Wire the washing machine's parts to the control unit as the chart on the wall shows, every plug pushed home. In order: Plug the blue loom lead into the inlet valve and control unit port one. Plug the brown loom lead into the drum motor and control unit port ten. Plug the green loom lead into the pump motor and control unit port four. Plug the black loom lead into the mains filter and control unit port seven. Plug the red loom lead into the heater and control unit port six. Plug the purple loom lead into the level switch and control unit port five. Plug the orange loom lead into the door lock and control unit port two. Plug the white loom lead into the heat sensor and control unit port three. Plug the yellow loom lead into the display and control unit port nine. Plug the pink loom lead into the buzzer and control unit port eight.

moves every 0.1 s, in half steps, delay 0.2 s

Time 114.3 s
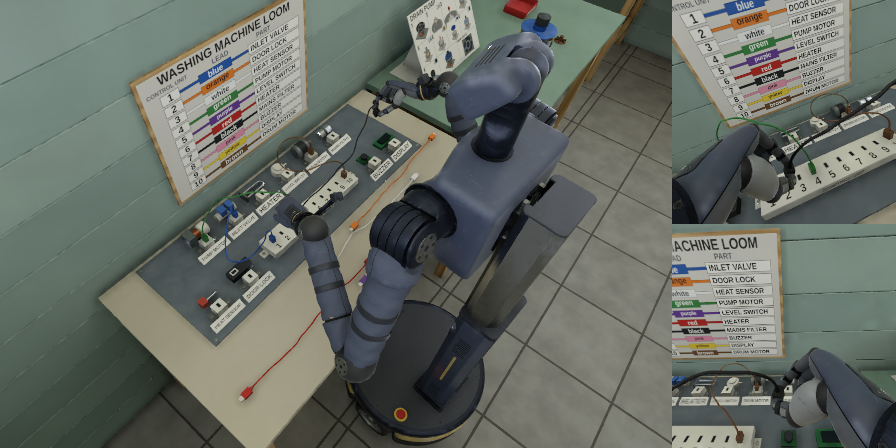C554 R540734526438575475447483583006t514532624i516561625m506545563r490543556l478542551e622758475 L480759444509590543574523436005t515468624i516439626m506455563r490457556l478458550e516751336

hold
hold
hold
hold
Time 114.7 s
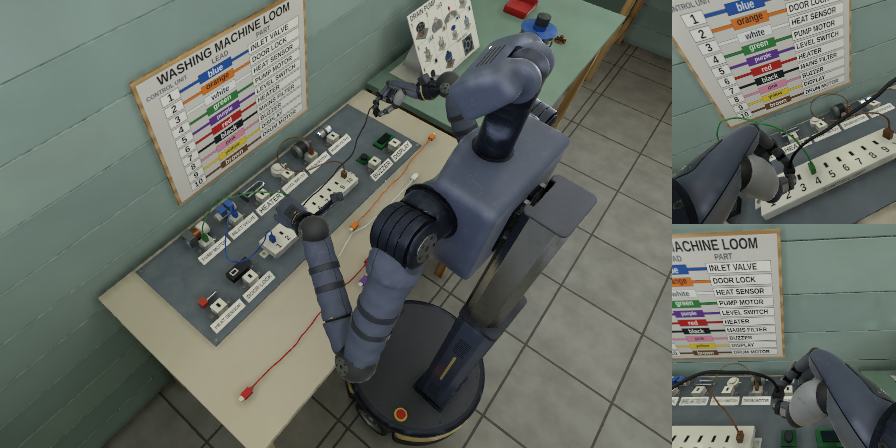C554 R540734526438575475447483583006t514532624i516561625m506545563r490543556l478542551e622758475 L480759444509590543574523436005t515468624i516439626m506455563r490457556l478458550e516751336

hold
hold
hold
hold
hold
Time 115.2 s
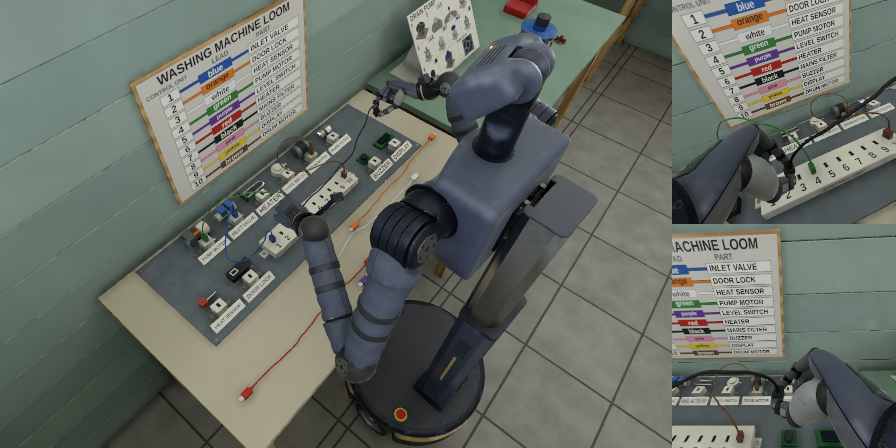C554 R540734526438575475447483583006t514532624i516561625m506545563r490543556l478542551e622758475 L480759444509590543574523436005t515468624i516439626m506455563r490457556l478458550e516751336

hold
R491500512498498500500 L506500510500500498500
R478502530498496500500 L514500520501500496500
R463506551497494497500 L520504536502500492500
R448510570495492495500 L527506550503500486500
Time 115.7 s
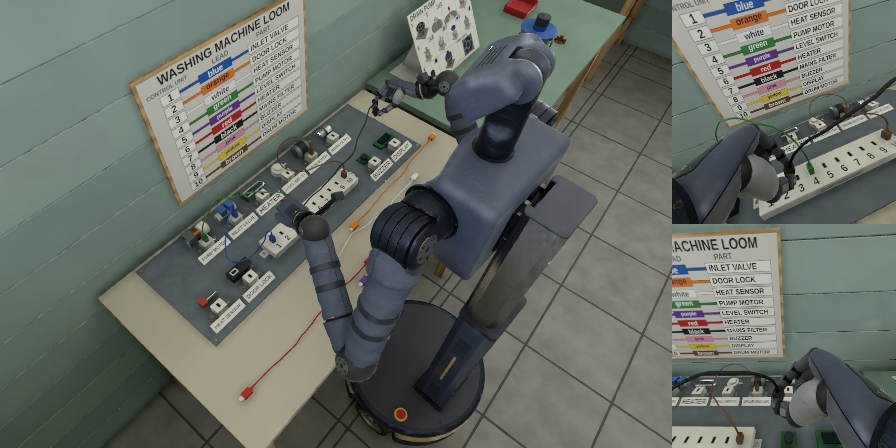C554 R538734528438574474446484582006t514532624i516561625m506545563r490543556l478542551e621758476 L481759445510590543574522436005t515468624i516439626m506455563r490457556l478458550e517752337

R442518579495490495500t502510497 L531510559502500484500
R440526580495488497500t502512497i501490497 L530512563502500484500
R440538576493488496500t503514496i502488496 L526516562504500483500
R444552571493488494500t503515495i502486495 L523522559505500481500
